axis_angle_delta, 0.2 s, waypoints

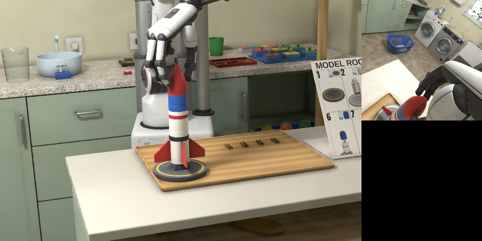R 651 70 276, 3 4 -100, 57 -82 -1, 49, tips 22 29 177, 34 101 178, 8 98 178, -14 61 79, -32 59 72. Base. Camera 2207 110 602, -96 -2 -28, -1 100 -3

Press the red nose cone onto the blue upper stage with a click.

position: 0.0 0.0 3.5; gripper: 7.3; thumb: 0.0 -1.3 0.0; index: 0.0 1.5 0.0; middle: 0.0 1.7 0.0; ring: 0.0 -0.3 0.8; little: 0.1 -0.3 0.7
base: 0.0 0.0 0.0
